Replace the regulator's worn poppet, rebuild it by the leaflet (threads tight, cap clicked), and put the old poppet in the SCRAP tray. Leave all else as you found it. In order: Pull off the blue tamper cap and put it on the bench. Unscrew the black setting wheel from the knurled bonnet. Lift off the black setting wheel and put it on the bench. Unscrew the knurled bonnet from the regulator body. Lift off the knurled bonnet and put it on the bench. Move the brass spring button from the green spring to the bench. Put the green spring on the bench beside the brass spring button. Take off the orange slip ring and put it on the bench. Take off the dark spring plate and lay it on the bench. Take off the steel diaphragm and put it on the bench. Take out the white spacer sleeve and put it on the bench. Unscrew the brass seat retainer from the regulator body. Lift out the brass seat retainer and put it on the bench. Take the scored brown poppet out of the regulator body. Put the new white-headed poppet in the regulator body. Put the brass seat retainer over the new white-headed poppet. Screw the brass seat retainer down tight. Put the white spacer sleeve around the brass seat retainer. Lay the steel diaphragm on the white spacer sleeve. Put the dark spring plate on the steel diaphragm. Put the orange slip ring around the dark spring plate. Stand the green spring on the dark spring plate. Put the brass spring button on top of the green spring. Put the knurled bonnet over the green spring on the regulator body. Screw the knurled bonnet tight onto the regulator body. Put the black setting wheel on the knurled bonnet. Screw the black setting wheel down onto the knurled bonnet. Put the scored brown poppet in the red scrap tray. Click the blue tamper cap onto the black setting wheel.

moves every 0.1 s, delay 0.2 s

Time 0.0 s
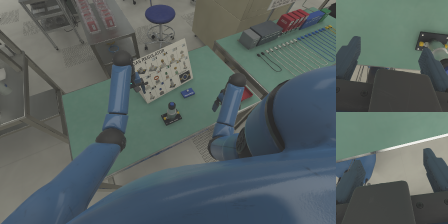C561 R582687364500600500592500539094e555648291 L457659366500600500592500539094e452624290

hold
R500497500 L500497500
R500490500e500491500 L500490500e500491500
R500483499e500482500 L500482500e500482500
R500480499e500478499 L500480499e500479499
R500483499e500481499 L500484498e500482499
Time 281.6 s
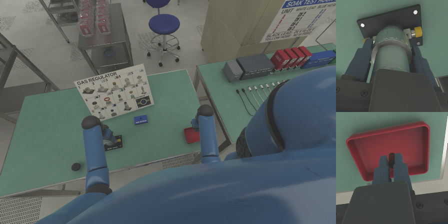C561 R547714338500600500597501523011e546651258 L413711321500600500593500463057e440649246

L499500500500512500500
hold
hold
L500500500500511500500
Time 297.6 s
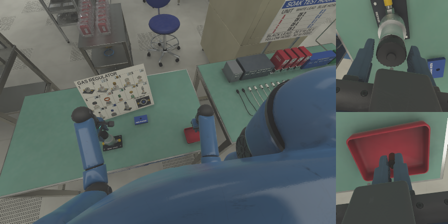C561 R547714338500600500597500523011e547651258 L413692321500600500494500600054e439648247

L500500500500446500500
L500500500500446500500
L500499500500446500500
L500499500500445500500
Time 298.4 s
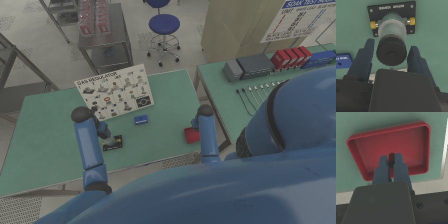C561 R547714338500600500597500523011e547651258 L413692321501600500400501491054e439648247

L500500499500500501460
L500500499500500501460
L500500500500500500460
hold
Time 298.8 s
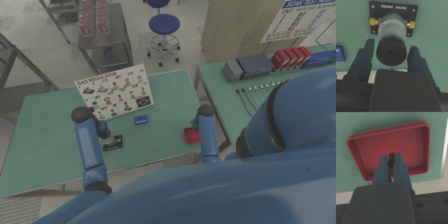C561 R547714338500600500597500523011e547651258 L413692321500600500401500488054e439649247

L500499500500500500460
L500499500500500500490
L500499500500504500490
L500499500500523500490
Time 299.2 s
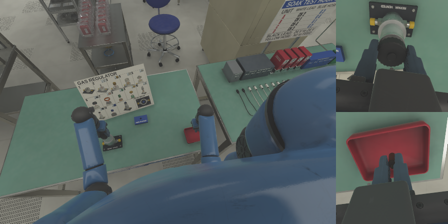C561 R547714338500600500597500523011e547651258 L413692321500600500401500488042e439649247

L500500500500544500500
L500500500500553500500
L500500500500554500500
L500500500500554500500
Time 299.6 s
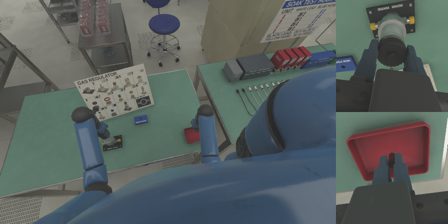C561 R547714338500600500597500523011e547651259 L413692321500600500405500532042e439649247

L500500500500555500500
L500500500500555500500
L499500500500554500500
L499500500500554500500
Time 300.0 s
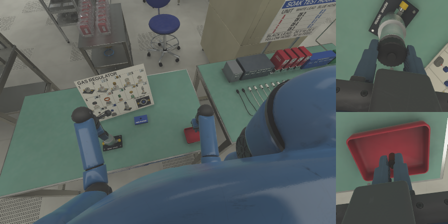C561 R547714338500600500597500523011e547651259 L413692321500600500460500592042e439649247

L499500500500555500500
L500500500500554500500
L500500500500554500500
L500500500500555500500
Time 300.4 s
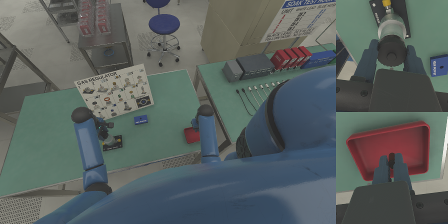C561 R547714338500600500597501523011e547651259 L413692321500600500550500587042e439649247

L500500500500555500500
L500500500500555500500
L500500500500555500500
L500500501500554500500
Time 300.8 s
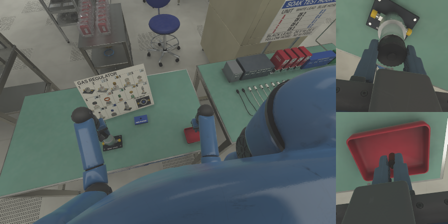C561 R547714338500600500597500523011e547651259 L413692321500600500598500520042e439649247

L500500501500554500500
L500500500500554500500
L500500500500554500500
L500500500500555500500
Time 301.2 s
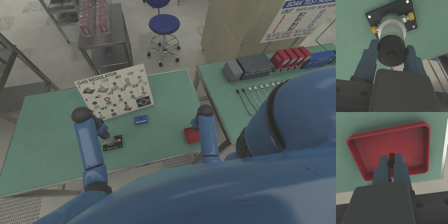C561 R547714338500600500597500523011e547651259 L413692321500600500587500450042e439649248

L500500500500555500500
L500500500500555500500
L500500500500554500500
L500500500500554500500
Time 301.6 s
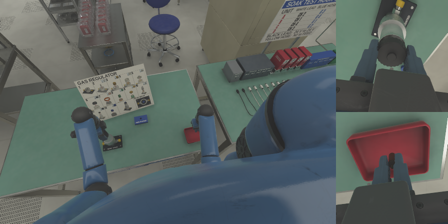C561 R547714338500600500597500523011e547651259 L413692321500600500521500402042e439649247

L500500500500555500500
L500500500500555500500
L500500500500551500500
L500500500500531500500
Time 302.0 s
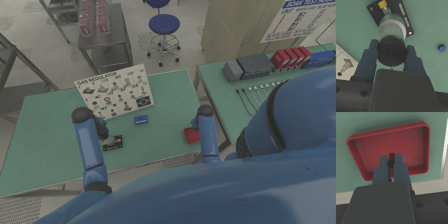C561 R547714338500600500597500523011e547651258 L413692321500600500442500419042e439649247

L500500500500510500500
hold
hold
L500500500500500500512
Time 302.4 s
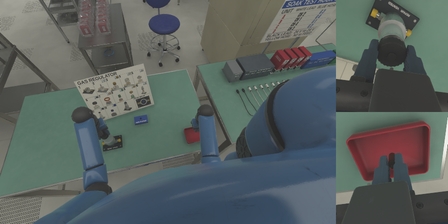C561 R547714338500600500597500523011e547651259 L413692321500600500416500446042e439649247

hold
hold
hold
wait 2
L500500500500488500500
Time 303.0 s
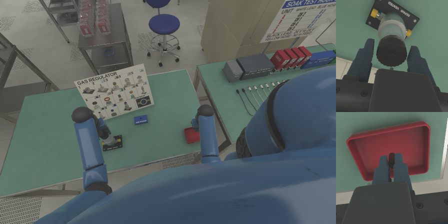C561 R547714338500600500597500523011e547651258 L413692321500600500416500446054e439649247

L500500500500466500500
L500500500500450500500
L500499500500446500500
L500499500500446500500
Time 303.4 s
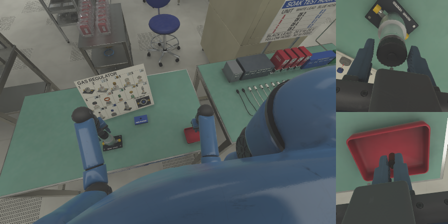C561 R547714338500600500597500523011e547651258 L413692321500600500448500415054e439649247

L500500500500446500500
L500500499500446500500
L500500499500445500500
L500500500500445500500
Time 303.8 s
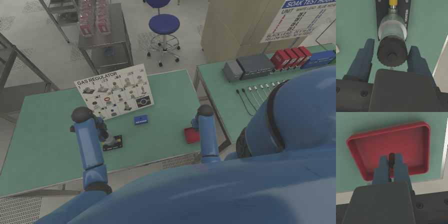C561 R547714338500600500597500523011e547651258 L413692321500600500527500404054e439649247

L500500500500446500500
L500499500500446500500
L500499500500446500500
L500500500500445500500
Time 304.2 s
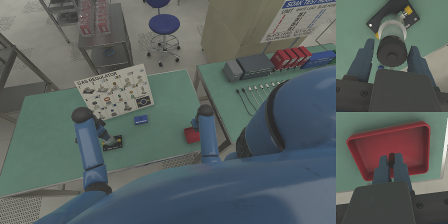C561 R547714338500600500597500523011e547651258 L413692321500600500590500456054e439649247

L500500500500445500500
L500500500500446500500
L500499500500446500500
L500499500500446500500
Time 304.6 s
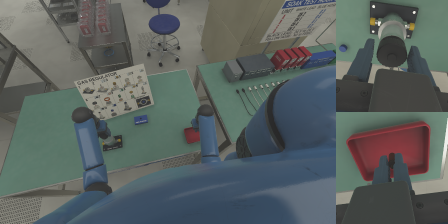C561 R547714338500600500597500523011e547651258 L413692321500600500589500546054e439649247

L500500500500445500500
L500500499500445500500
L500499499500446500500
L500499500500446500500
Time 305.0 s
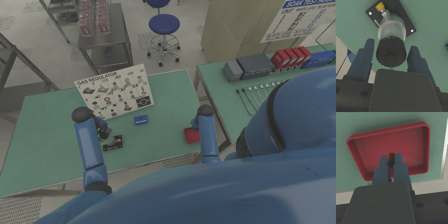C561 R547714338500600500597500523011e547651258 L413692321500600500535500594054e439649247

L500500500501445500500
L501500500501445500500
L500500500500446500500
L500500500500446500500
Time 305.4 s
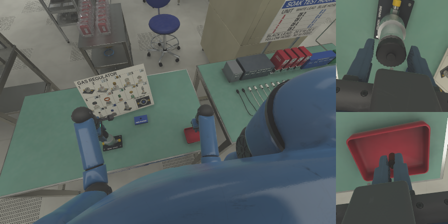C561 R547714338500600500597500523011e547651258 L413692321500600500454500589054e439649247

L500500500500445500500
L500500500500446500500
L500499500500446500500
L500499499500458500500
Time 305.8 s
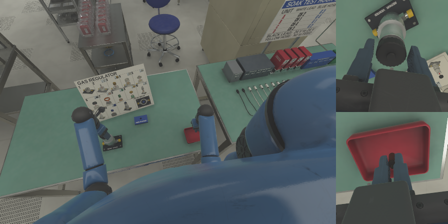C561 R547714338500600500597500523011e547651258 L413692321500600500403500526054e439649247

L500500500500480500500
L500500500
hold
L500499500500500500460
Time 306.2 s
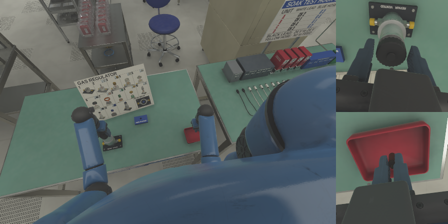C561 R547714338500600500597500523011e547651258 L413692321500600500401500487054e439648247

L500500500500500500460
L500500500500500500460
hold
L500500500500500500460
L500500500500500500490
L500500499500513500490
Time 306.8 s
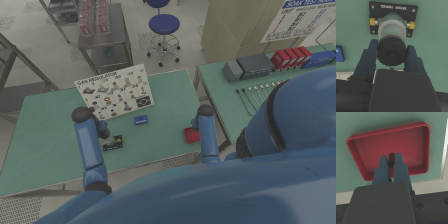C561 R547714338500600500597500523011e547651258 L413692321500600500401500487042e439648247

L500500499500535500490
L500500500500550500500
L500500500500554500500
L500500500500554500500
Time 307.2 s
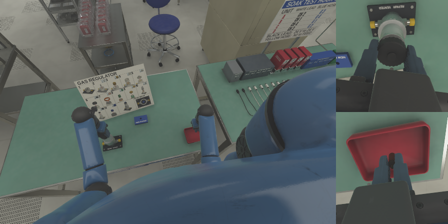C561 R547714338500600500597500523011e547651258 L413692321500600500403500522042e439648247

L499500500500555500500
L499500500500554500500
L499500500500554500500
L499500500500555500500
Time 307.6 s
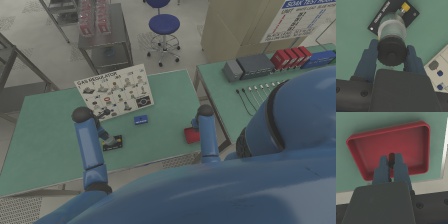C561 R547714338500600500597500523011e546651259 L413692321500600500460500592042e439649247

L499500500500555500500
L499500500500554500500
L499500500500554500500
L499500501500555500500
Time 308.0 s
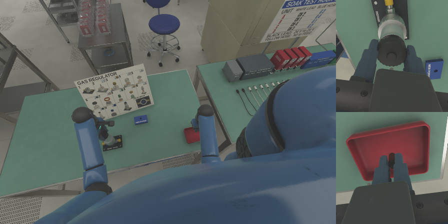C561 R547714338500600500597500523011e546651259 L413692321500600500531500595042e439649247

L499500501500555500500
L499500501500554500500
L499500501500554500500
L499500501500555500500
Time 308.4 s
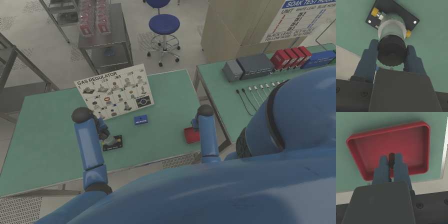C561 R547714338500600500597500523011e547651259 L413692321500600500595500531042e439649247

L500500501500555500500
L500500501500554500500
L500500501500554500500
L500500501500555500500
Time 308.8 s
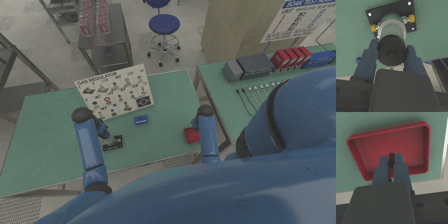C561 R547714338500600500597500523011e547651259 L413692321500600500591500459042e439649247

L500500501500555500500
L500500501500554500500
L500500500500554500500
L500500500500555500500
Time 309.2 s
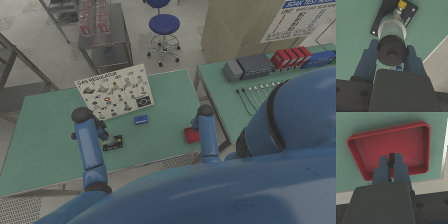C561 R547714338500600500597500523011e547651259 L413692321500600500531500405042e439649247

L500500500500555500500
L501500500500554500500
L501500500500554500500
L500500500500543500500
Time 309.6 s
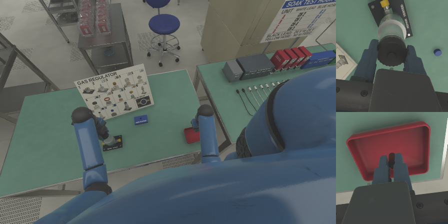C561 R547714338500600500597500523011e547651258 L413692321500600500451500413042e439649247

L500500500500520500500
hold
hold
L500500500500500500512
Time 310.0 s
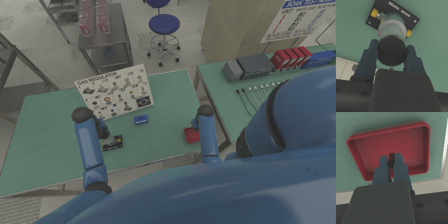C561 R547714338500600500597500523011e547651259 L413692321500600500416500446042e439648247

hold
hold
hold
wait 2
L500500499500496500500
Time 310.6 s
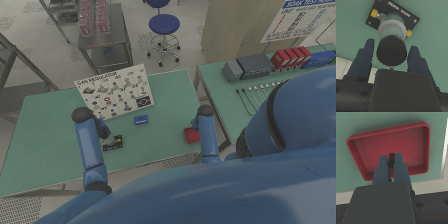C561 R547714338500600500597500523011e547651258 L413692321500600500416500446054e439648247

L500500499500477500500
L500500500500457500500
L500500500500447500500
L500500500500445500500
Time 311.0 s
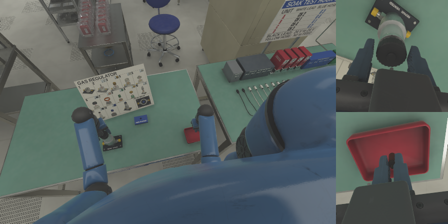C561 R547714338500600500597500523011e547651258 L413692321500600500439500421054e439649247

L500499500500446500500
L500499500500446500500
L500500500500446500500
L500500500500446500500
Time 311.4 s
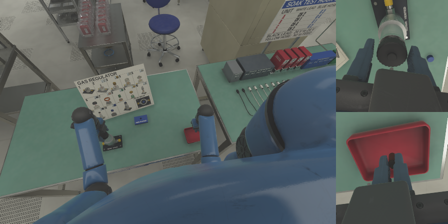C561 R547714338500600500597500523011e547651258 L413692321500600500507500400054e439649247

L500500499500445500500
L500500499500445500500
L501500500500446500500
L501499500500446500500
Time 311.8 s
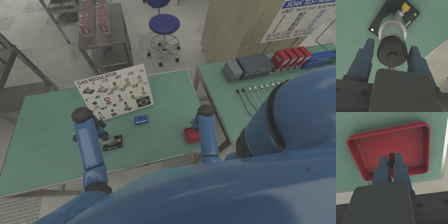C561 R547714338500600500597500523011e547651258 L413692321500600500579500438054e439649247

L500499500500445500500
L500500500500446499500
L500500500500446499500
L500500500500445500500
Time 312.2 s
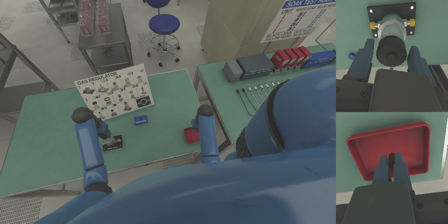C561 R547714338500600500597500523011e547651258 L413692321500600500599500517054e439649247

L500499500500445500500
L500499500500446500500
L500500500500446500500
L500500499500445500500
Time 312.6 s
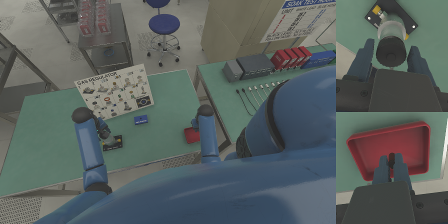C561 R547714338500600500597500523011e547651258 L413692321500600500554500584054e439649247

L500500499500446500500
L500500500500446500500
L500500500500445500500
L500499500500446500500
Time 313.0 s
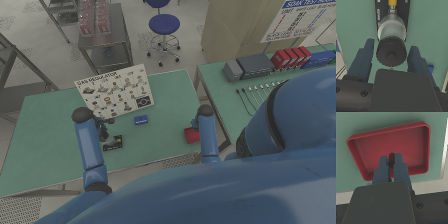C561 R547714338500600500597500523011e547651258 L413692321500600500474500597054e439649247

L500499500500446500500
L500499500501445500500
L500500500501446500500
L500500500500450500500
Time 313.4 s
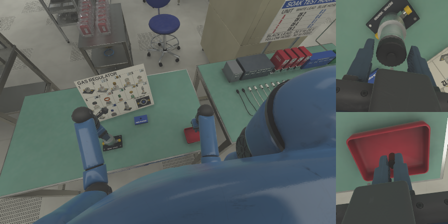C561 R547714338500600500597500523011e547651258 L413692321500600500411500545054e439649247

L500500500500469500500
L500500500500489500500
hold
L500500500500500500460
